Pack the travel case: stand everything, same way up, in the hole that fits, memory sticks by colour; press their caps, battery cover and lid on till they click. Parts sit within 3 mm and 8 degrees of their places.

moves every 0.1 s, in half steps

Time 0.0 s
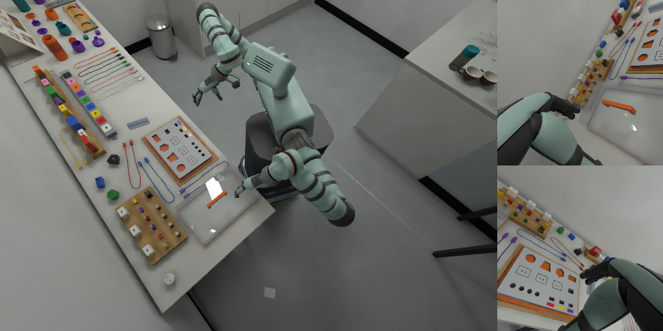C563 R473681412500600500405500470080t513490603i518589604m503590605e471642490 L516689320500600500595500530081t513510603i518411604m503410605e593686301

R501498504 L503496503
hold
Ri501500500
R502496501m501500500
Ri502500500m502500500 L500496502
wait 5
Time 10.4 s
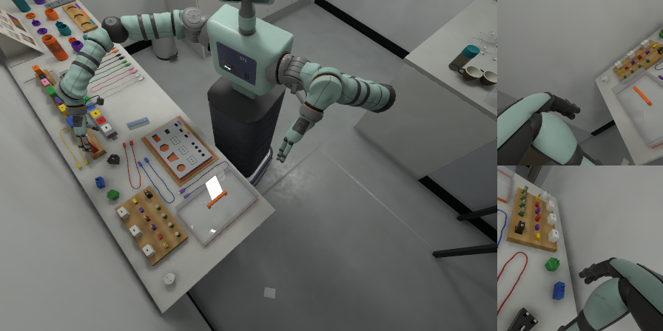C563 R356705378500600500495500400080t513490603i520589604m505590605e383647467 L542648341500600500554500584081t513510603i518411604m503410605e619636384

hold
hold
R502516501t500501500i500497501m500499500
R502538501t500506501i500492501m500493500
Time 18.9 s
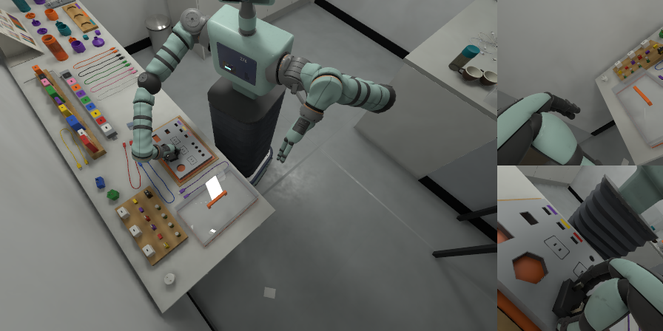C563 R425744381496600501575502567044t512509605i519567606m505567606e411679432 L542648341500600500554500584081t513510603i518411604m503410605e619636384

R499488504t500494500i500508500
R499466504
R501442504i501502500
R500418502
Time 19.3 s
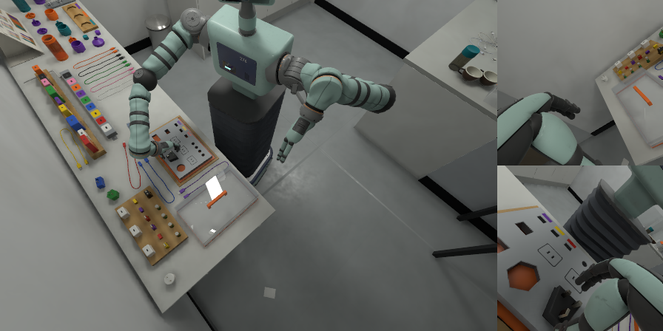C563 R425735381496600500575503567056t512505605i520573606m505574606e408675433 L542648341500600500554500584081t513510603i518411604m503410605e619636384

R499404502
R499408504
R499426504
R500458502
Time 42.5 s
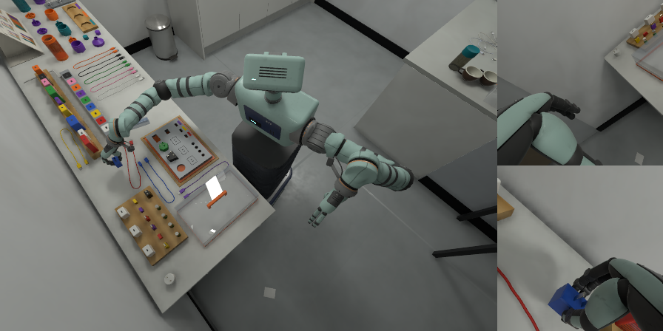C563 R369737372498600500415498447018t512521604i521551606m506552605e415706454 L571678300500600500559500581081t513510603i518411604m503410605e646676330

R582472596500488498500
R584476597501486498500
R587480599501486496500e540430610
R588488594501486496500e553476603
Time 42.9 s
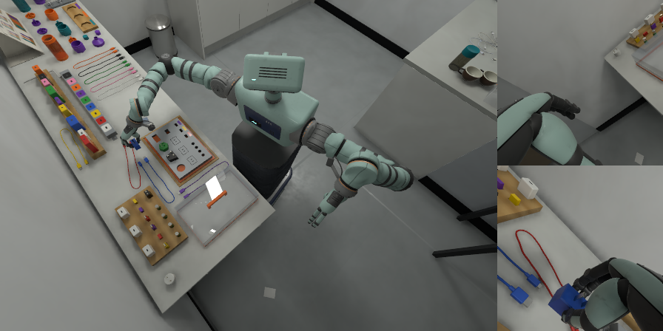C563 R387732393499600499421498439018t512521604i521551606m505552605e422692481 L571678300500600500559500581081t513510603i518411604m503410605e646676330

R583498589501488498500e561522593
R560512572501492498500e555542569
R538526549502494500500e541538542
R520518524e522520522
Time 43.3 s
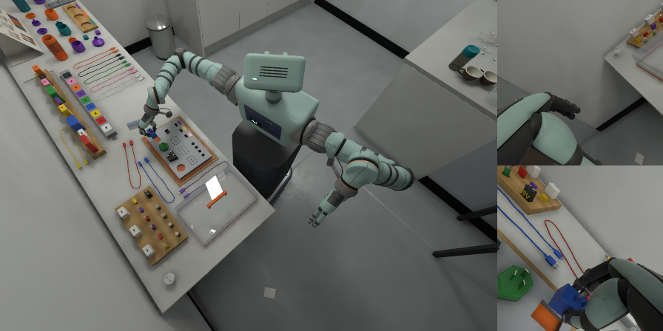C563 R400735407499600499425499434018t512521604i521551606m505552605e433700496 L571678300500600500559500581081t513510603i518411604m503410605e646676330

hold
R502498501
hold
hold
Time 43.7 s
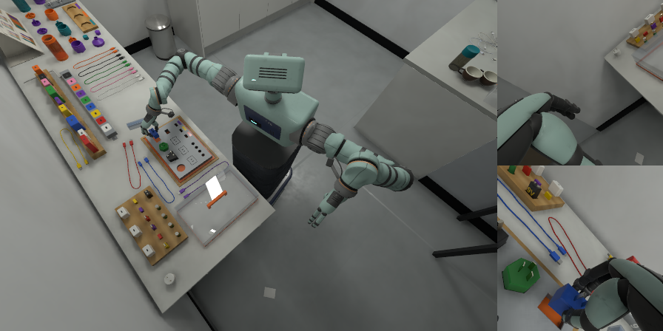C563 R401736408499600500425499434018t512521604i521551606m505552605e434700497 L571678300500600500559500581081t513510603i518411604m503410605e646676330

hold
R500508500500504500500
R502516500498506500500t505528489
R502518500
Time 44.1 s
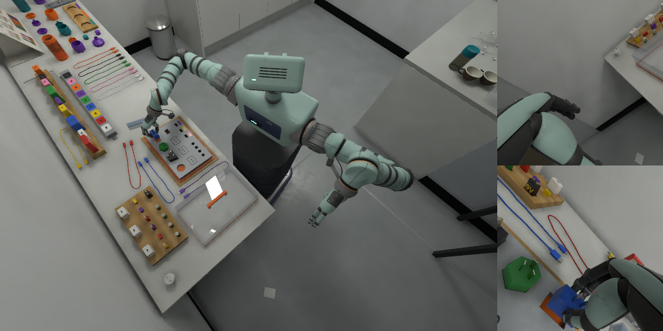C563 R401738408499600499424499435007t513528603i520547604m505549604e434701497 L571678300500600500559500581081t513510603i518411604m503410605e646676330

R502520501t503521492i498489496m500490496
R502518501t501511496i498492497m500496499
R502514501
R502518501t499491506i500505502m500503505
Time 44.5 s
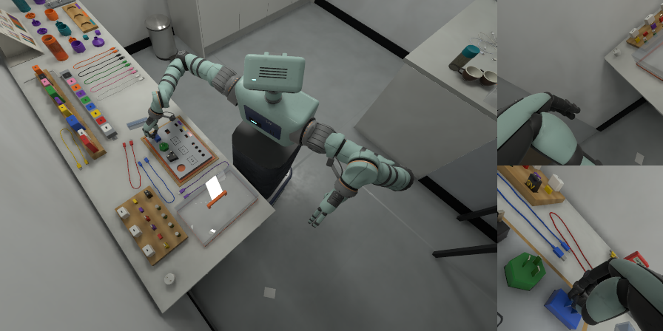C563 R401741408499600499424498436000t514541599i519545604m505541601e435703496 L571678300500600500559500581081t513510603i518411604m503410605e646676330

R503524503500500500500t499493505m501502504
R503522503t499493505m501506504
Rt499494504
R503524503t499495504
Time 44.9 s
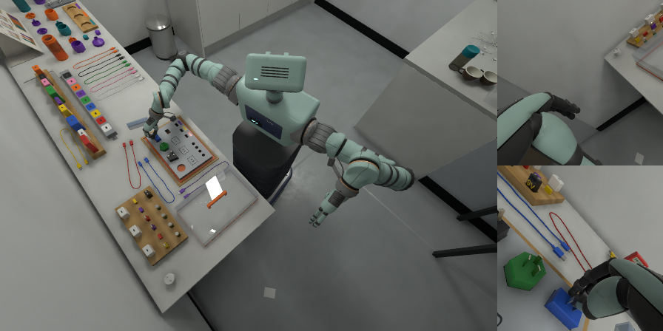C563 R401742408498600498424497436000t514543601i520551606m505543603e435704496 L572679300500600500559500581081t513510603i518411604m503410605e646676330

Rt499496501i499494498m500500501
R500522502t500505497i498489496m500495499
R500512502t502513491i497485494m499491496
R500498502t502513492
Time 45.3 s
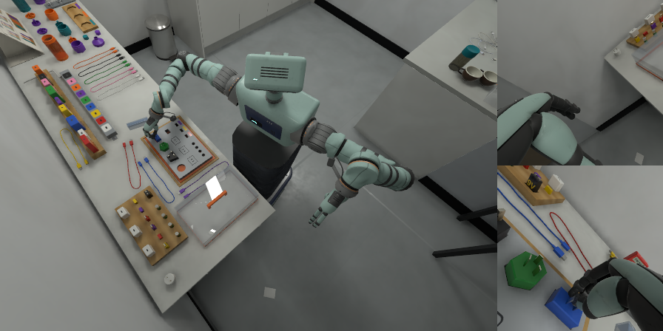C563 R401742408498600498424497436000t514544600i519548605m505543602e435704497 L572679300500600500559500581081t513510603i518411604m503410605e646676330

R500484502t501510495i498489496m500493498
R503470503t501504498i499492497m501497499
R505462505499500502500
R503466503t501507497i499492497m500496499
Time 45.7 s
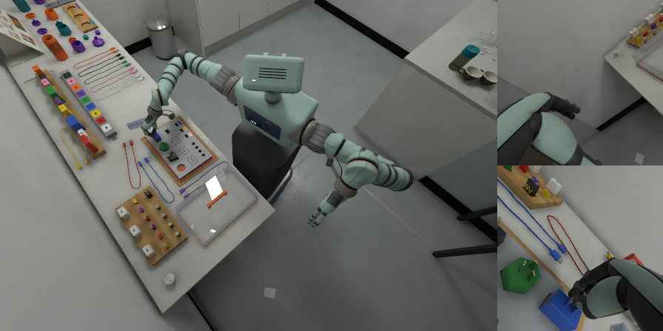C563 R401737408498600498424497436000t514543601i519547605m505541602e435701497 L571678300500600500559500581081t513510603i518411604m503410605e646676330

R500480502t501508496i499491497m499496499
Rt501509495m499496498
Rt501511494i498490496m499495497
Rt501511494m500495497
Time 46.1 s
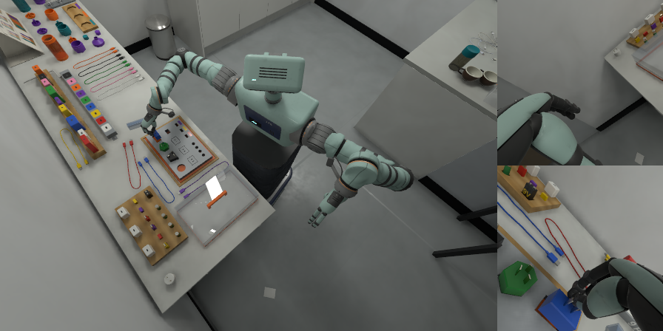C563 R401735408498600498424497436000t514544600i520546605m504540602e434700497 L571678300500600500559500581081t513510603i518411604m503410605e646676330

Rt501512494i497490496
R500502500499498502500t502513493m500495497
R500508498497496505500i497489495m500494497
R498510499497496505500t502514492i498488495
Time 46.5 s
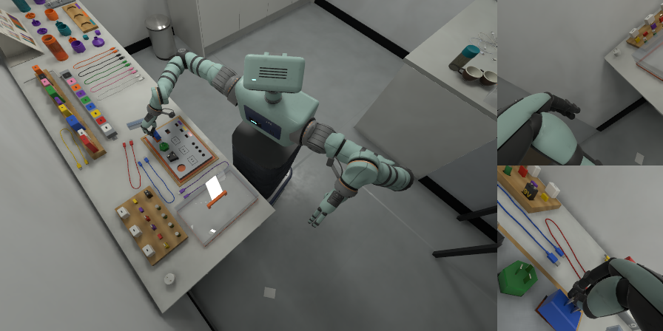C563 R401736408496600497425495435000t513545600i519547605m504540602e435702497 L571678300500600500559500581081t513510603i518411604m503410605e646676330

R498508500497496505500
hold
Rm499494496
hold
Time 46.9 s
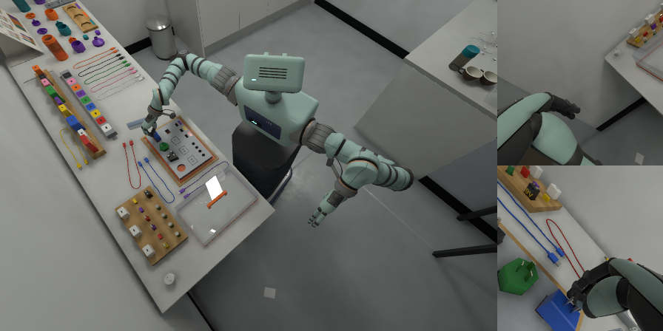C563 R400737408494600496426493433000t514545600i521545605m505539602e436704498 L571678300500600500559500581081t513510603i518411604m503410605e646676330

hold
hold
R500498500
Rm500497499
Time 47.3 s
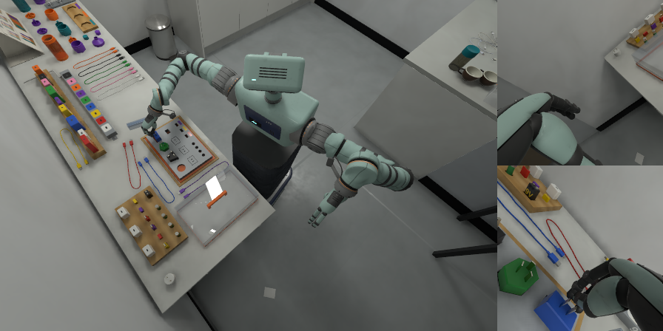C563 R400737407494600496426493433000t513546600i521545605m504536600e436704497 L571678300500600500559500581081t513510603i518411604m503410605e646676330

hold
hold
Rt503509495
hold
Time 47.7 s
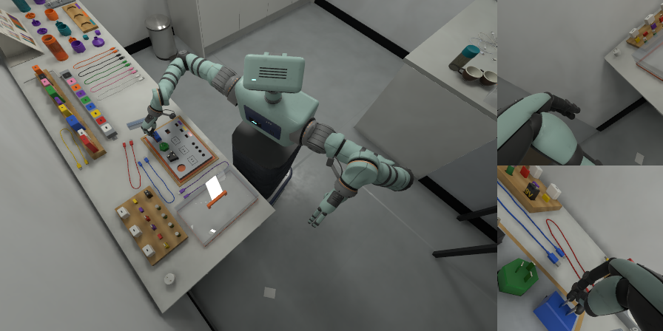C563 R400737407494600496426493433000t512550598i520542603m504535600e436704497 L571678300500600500559500581081t513510603i518411604m503410605e646676330

R502488501t502502499i498497499m501502501
R502476501500502500500t501483505i501509501m501515504
R505474503501506498500t500466506i502521502m501527505
R507480504505510495500t499462506i503522502m501527505
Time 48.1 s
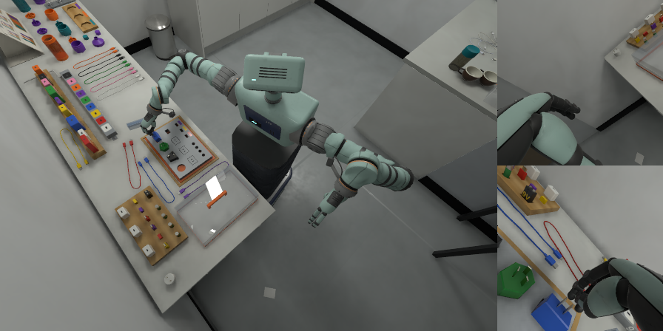C563 R401734408495600496424494435000t514548597i520546603m504539599e435701497 L571678300500600500559500581081t513510603i518411604m503410605e646676330

R510488506504512493500t498464506i503521503m501526507
R512494505504514493500i499510501m501513502
R507496504503510495500
R503498503t500498501i498501500m500503500
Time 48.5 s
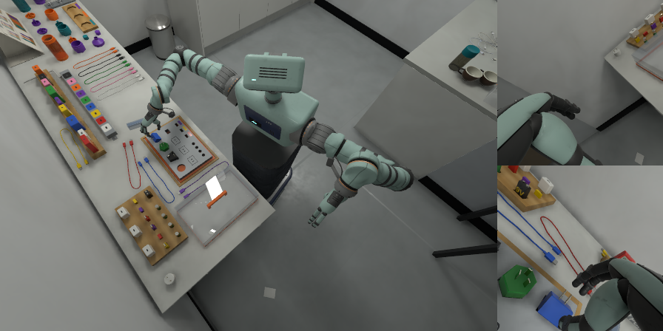C563 R403733408500600500419500442041t512513603i521567606m505566606e433696496 L571678300500600500559500581081t513510603i518411604m503410605e646676330

Rt501499501i499500499
hold
R502496501
R502476501
R500450502
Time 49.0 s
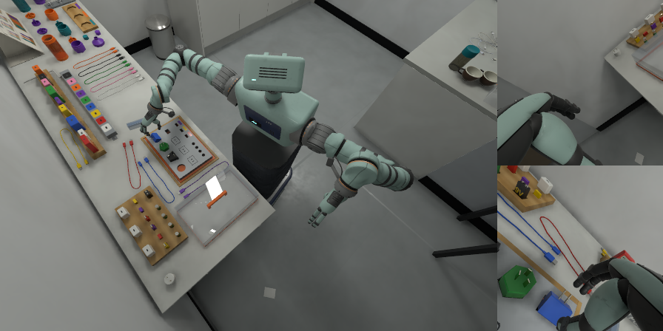C563 R403731409500600500419500442042t513512604i520567605m505567605e433695496 L571678300500600500559500581081t513510603i518411604m503410605e646676330

R500432500
R502426500
R502446501
R502476501
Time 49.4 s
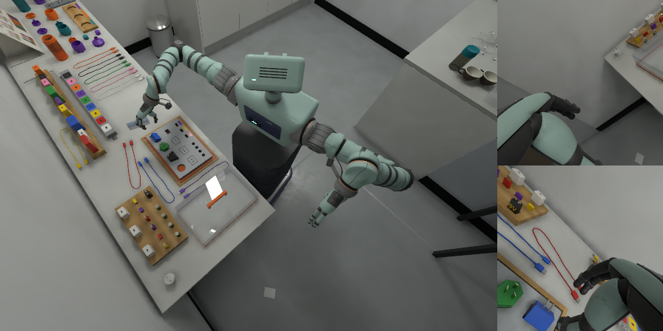C563 R403718408500600500419500442043t513512604i520567605m505567605e431689495 L571678300500600500559500581081t513510603i518411604m503410605e646676330

R500494502
hold
hold
hold
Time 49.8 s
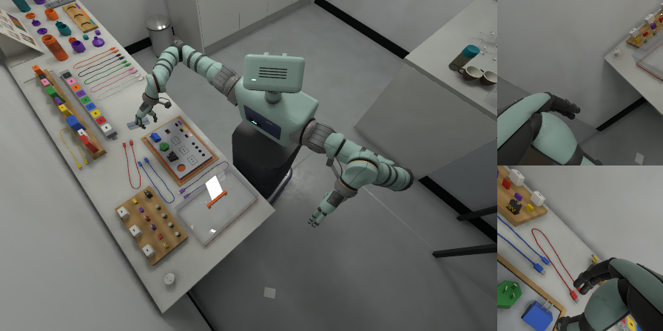C563 R403717409500600500419500442043t513512604i520567605m505567605e431689495 L571678300500600500559500581081t513510603i518411604m503410605e646676330

B500502502
B501511511
B503526525
B505541538
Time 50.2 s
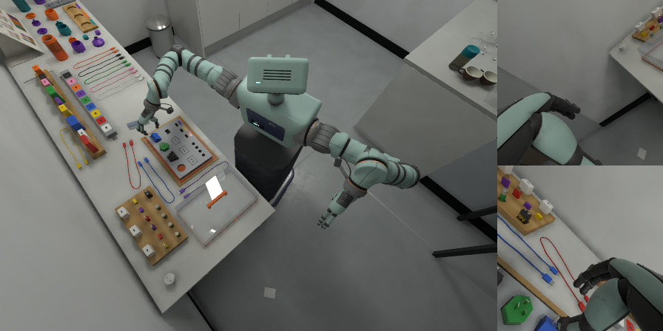C563 R408718397500600499422500438043t513512604i520567605m505567605e433689487 L582677298501600500555500584081t513510603i518411604m503410605e653676330

R516490488502500501500 B505550547
B505553550
B505549547
B504539538
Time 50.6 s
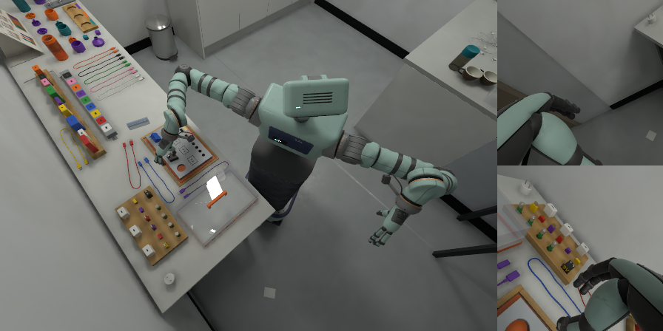C563 R434717361499600501432500427043t513512604i520567605m505567605e442688455 L620679287499600501542500591081t513510603i518411604m503410605e683676332

B503526525
B502512512
B504510511
B508521522
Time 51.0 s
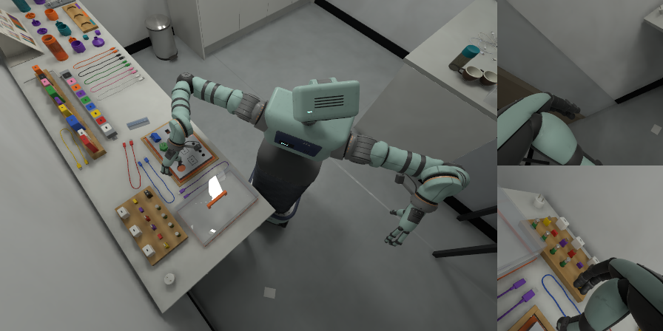C563 R439718351501600500435500424043t513512604i520567605m505567605e447689443 L629677288501600500537500593081t513510603i518411604m503410605e694675333

B512536536
B516546545
B517550549
R504494501 B516548547
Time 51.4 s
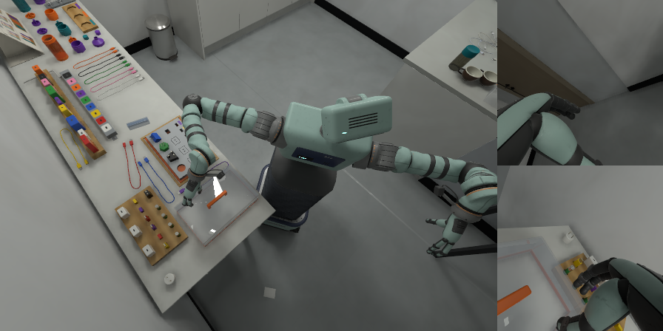C563 R467717317499600501447500415043t513512604i520567605m505567605e457687413 L664679280499600501524499597081t513510603i518411604m503410605e717677337

B513540539
B510527527
B504512512
hold
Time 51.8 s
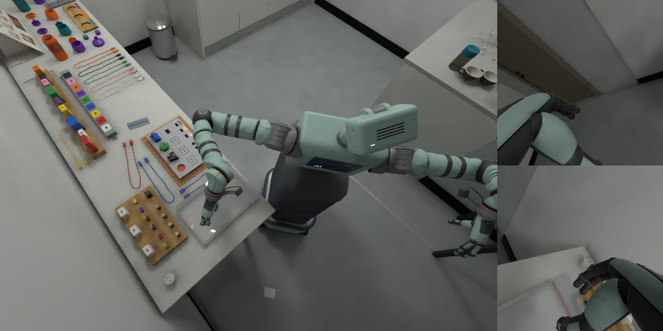C563 R480717304500600500452500412043t513512604i520567605m505567605e467689395 L679679280500600500518500598081t513510603i518411604m503410605e732676340

hold
hold
hold
hold
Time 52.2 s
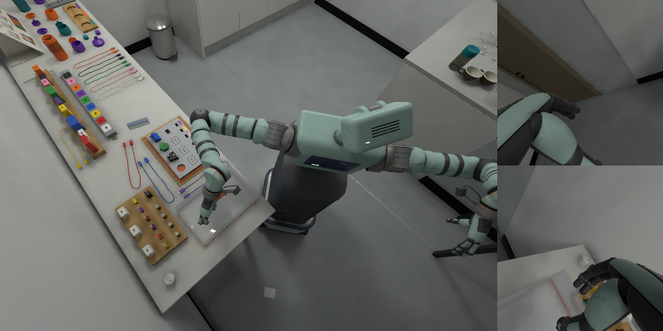C563 R479717305500600500452500412043t513512604i520567605m505567605e467688395 L678678281500600500518500598081t513510603i518411604m503410605e732676340

hold
hold
hold
R481498515500510502500t500495500i500505500m500505500
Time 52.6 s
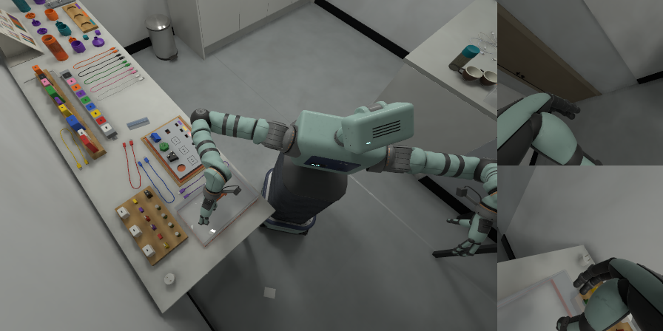C563 R479717305500600500451500413043t513511604i520567605m505567605e467688395 L678678281500600500518500598081t513510603i518411604m503410605e732676340

R461500528503520503500t500490500i500510500m500511500
R444500540503528505500t500490500i500510500
R428502552506536507500
R415504565508544508500
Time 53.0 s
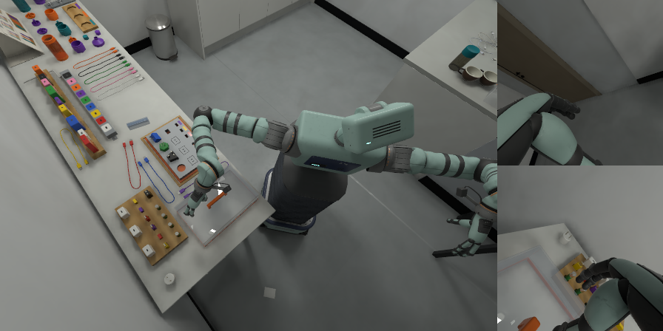C563 R465718315496600504432501427063t513502604i520577605m505577605e469691401 L678678281500600500518500598081t513510603i518411604m503410605e732676340

R407504575508550508500
R404504582510554508500
R405504586512554507500
R408506587512554507500
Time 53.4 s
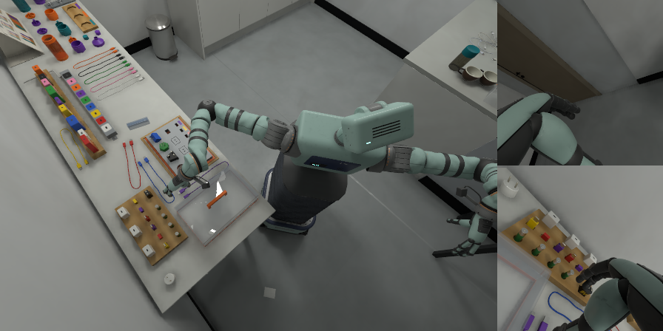C563 R444720333495599513409501459064t513501604i520578605m505578605e472691409 L678678281500600500518500598081t513510603i518411604m503410605e732676340

R408508591512554507500
R413506594514554505500e508490517
R416506598515556503500e505488511
R419508599515556503500
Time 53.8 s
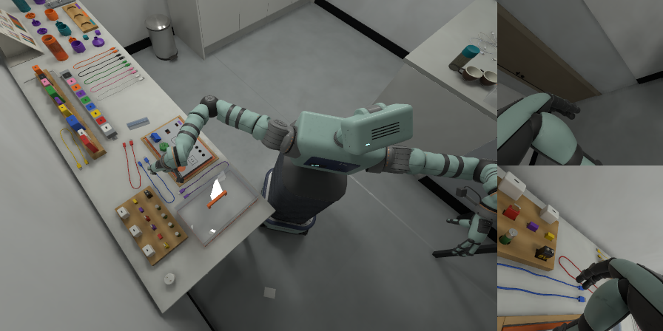C563 R425722354501597523400501499064t513501604i520578605m505578605e474690413 L678678281500600500518500598081t513510603i518411604m503410605e732677340

R423508602513554501500
R426512606513554501500
R429512609514554499500
R433514610514552497500
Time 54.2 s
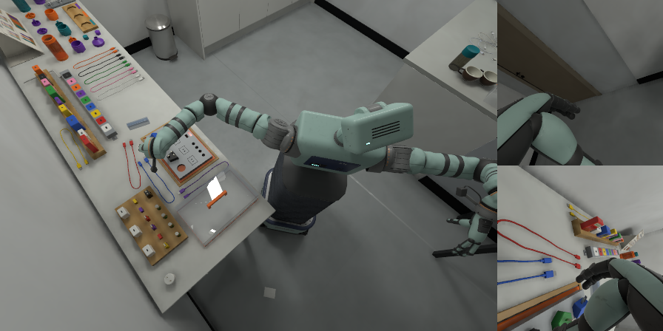C563 R410725377514594530408502539064t513501604i520578605m505578605e474686413 L678678281500600500518500598081t513510603i518411604m503410605e732676340

R438518611512552497500
R442522612511552495500
R447528607511548495500
R460532583508536498500
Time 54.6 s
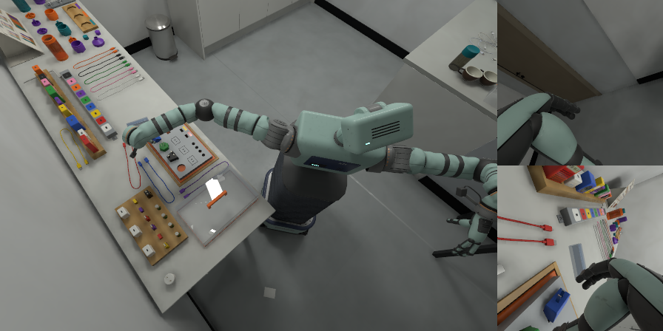C563 R398731400530591528429501570064t513501604i520578605m505578605e470686405 L678678281500600500518500598081t513510603i518411604m503410605e732676340

R476532557506524499500
R488520529
hold
R500496502500500502500
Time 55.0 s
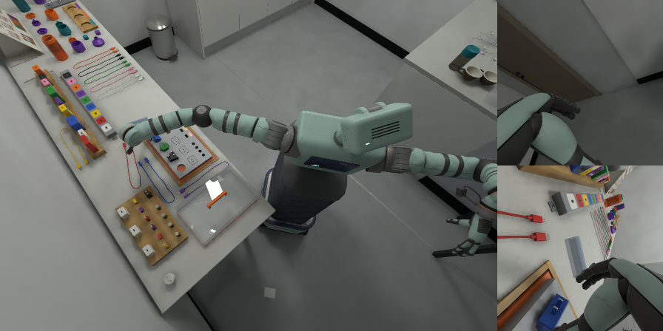C563 R396735406532590528434501575064t513501604i520578605m505578605e468689400 L678678281500600500518500598081t513510603i518411604m503410605e732676340

R502496501
hold
R502498501
R508504500
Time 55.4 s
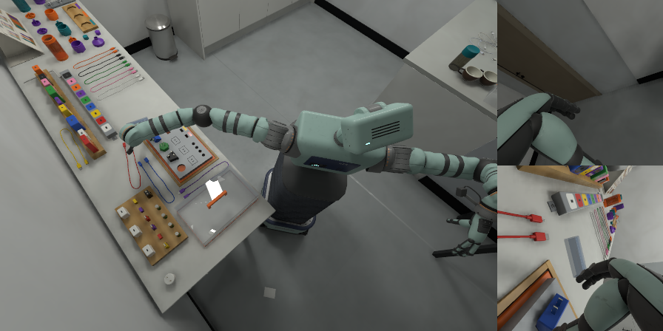C563 R396736406532590528434500575064t513501604i520578605m505578605e468689400 L678678281500600500518500598081t513510603i518411604m503410605e732676340

R514510499500498502500
R515520503
R512526509
R511526510
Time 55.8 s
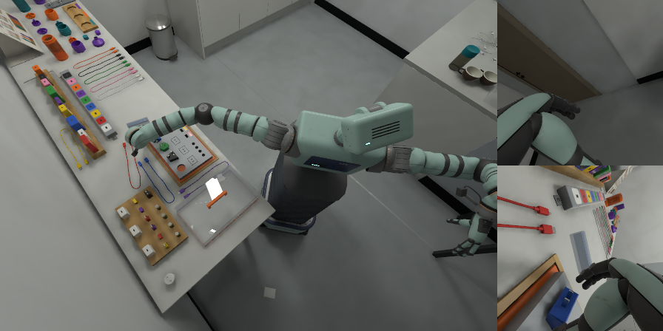C563 R399741406531591529433499575064t513501604i520578605m505578605e470690404 L678678281500600500518500598081t513510603i518411604m503410605e732676340

R510520508
R508514506
R505508505
hold
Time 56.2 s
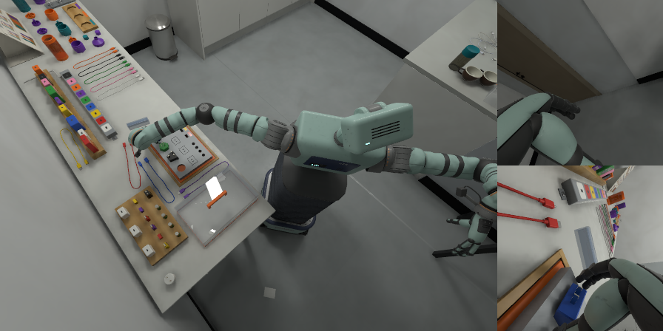C563 R400744407531591528434499575064t513501604i520578605m505578605e471692406 L678678281500600500518500598081t513510603i518411604m503410605e732676340

hold
R502496501
hold
Rt500504500i500497500m500497500
Rt500506500i500495500m500495500
Rt500506500
Rt500506500i500495500m500495500
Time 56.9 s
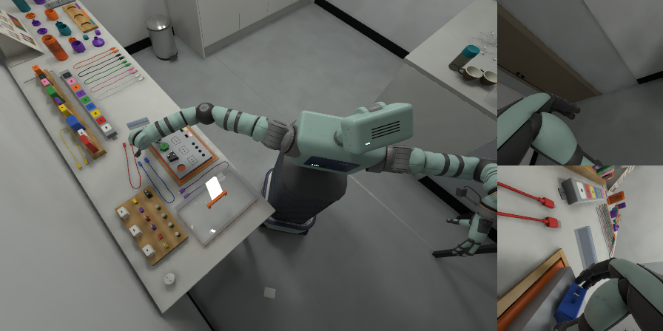C563 R400744407531591528434499575055t513506604i520573605m505574605e471692406 L678678281500600500518500598081t513510603i518411604m503410605e732676340

Rt500505500i500495500m500495500
Rt500505500i500495500m500495500
Rt500505500i500495500m500495500
Ri500495500m500495500
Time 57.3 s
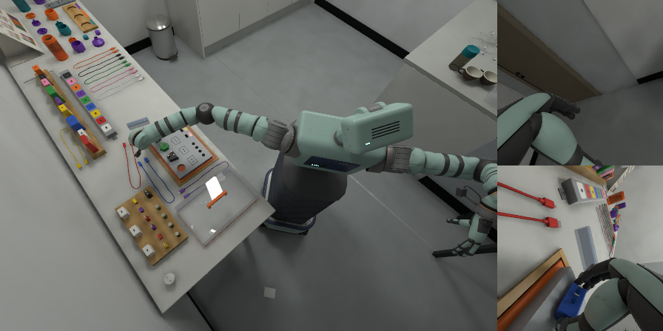C563 R400744407531591528434500575045t513511604i520568605m505568605e471692406 L678678281500600500518500598081t513510603i518411604m503410605e732676340

Rt500499500i500495500m500495500
Rt500504500i500499500m500498500
Rt500511499i499497500m500497499
Rt501519497i499495499m500495498
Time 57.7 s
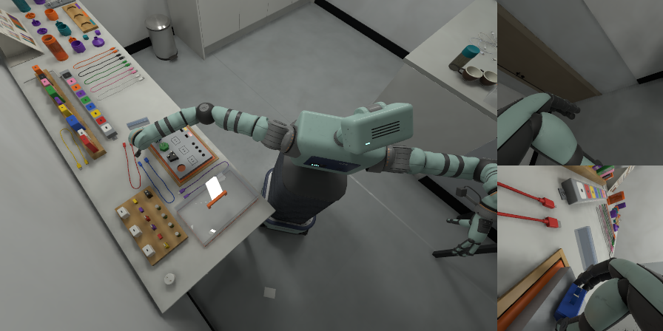C563 R400744407531591528434500575043t513511604i520566606m505566606e471692406 L678678281500600500518500598081t513510603i518411604m503410605e732676340

Ri499493499m500493498
Rt501517497i499491499m500491498
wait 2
R500490502t501519497i499490499m500490498
R502482501t501520496i499490498
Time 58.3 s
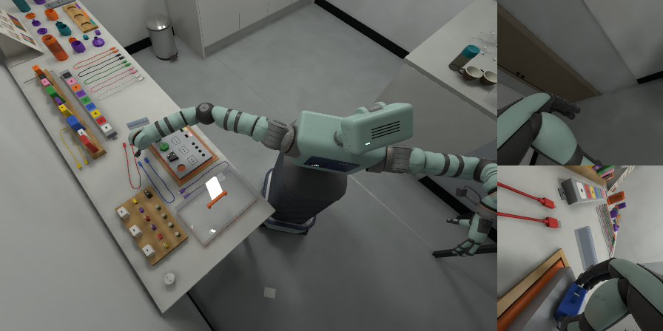C563 R400744407531591528434500575041t513512604i520566606m505566605e471692406 L678678281500600500518500598081t513510603i518411604m503410605e732676340

R503480503495500505500
R503480505492500510500
R505480505487500515500
R508484506480500521500
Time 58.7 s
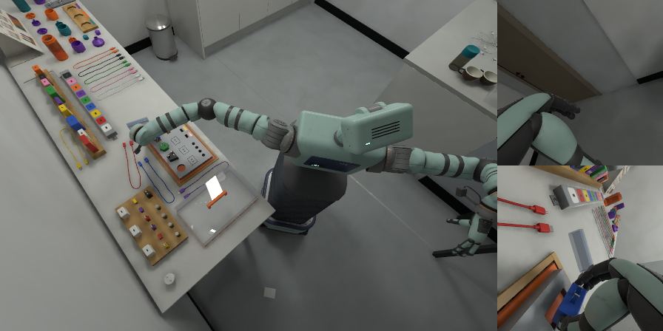C563 R400740407525594523433499575041t513512604i520566605m505566605e473690411 L678678281500600500518500598081t513510603i518411604m503410605e732676340

R510488506477500524500
R510492508477500526500
R510494508477500526500
R508496508475500526500
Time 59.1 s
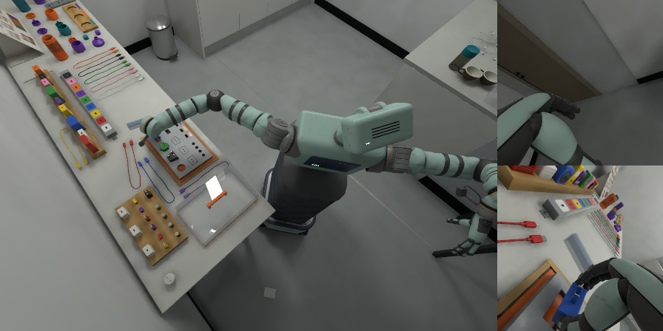C563 R401739408506600506433499575041t513513604i520566605m505566605e481691424 L678678281500600500518500598081t513510603i518411604m503410605e732676340

R508498508475502526500
R508500506476502528500
R510500506476500528500
R510500508475500526500
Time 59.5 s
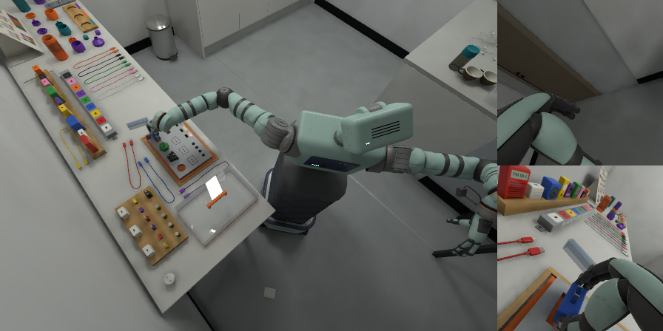C563 R402739409484598488434499575041t513513604i520566605m505566605e490697433 L678678281500600500518500598081t513510603i518411604m503410605e732676340

R508502506479500523500
R506504507482500521500
R505502505487500513500
R503500503492500508500
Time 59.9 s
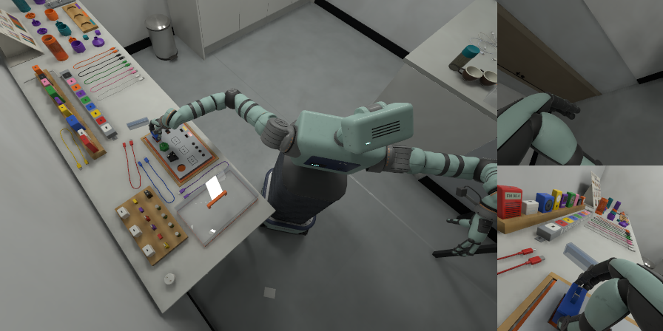C563 R403740409470592475434499575041t513513604i520566605m505566605e498704438 L678678281500600500518500598081t513510603i518411604m503410605e732676340

hold
hold
hold
R500500500
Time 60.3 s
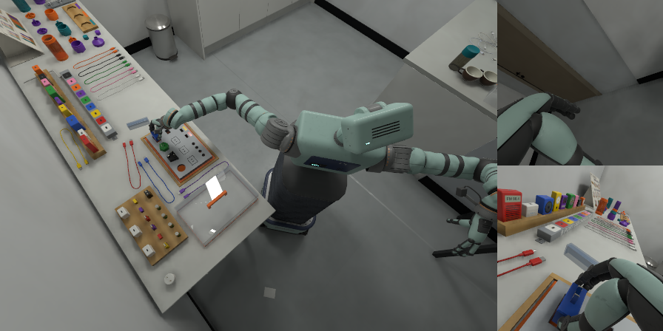C563 R403740409468591474434499575041t513513604i520566605m505566605e499705438 L678678281500600500518500598081t513510603i518411604m503410605e732676340

R500502498501498498500
R500504498
R500504500
R500506502
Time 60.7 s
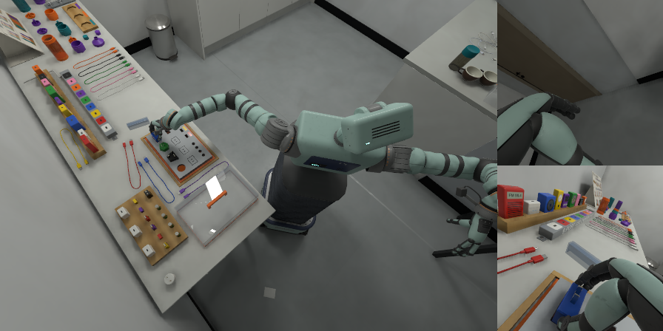C563 R403742409470592474434499575041t513513604i520566605m505566605e498705438 L678678281500600500518500598081t513510603i518411604m503410605e732676340

R500508502
R500508502
R500508500
hold
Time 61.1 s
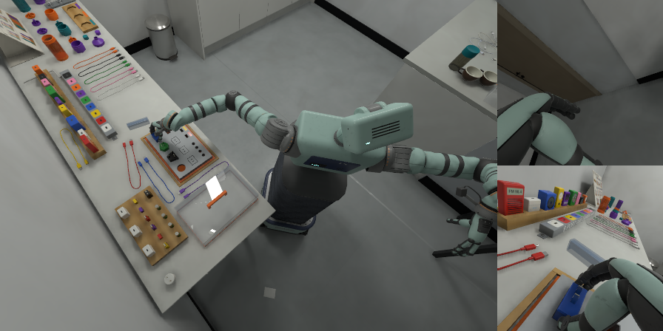C563 R403744409470592474434499575041t513513604i520566605m505566605e498707437 L678678281500600500518500598081t513510603i518411604m503410605e732676340

R502498501
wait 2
Rt502515498i500492499m499492498
R500496502t501505500i500497500m500497500
R500494502t500499500i500501500m500501500
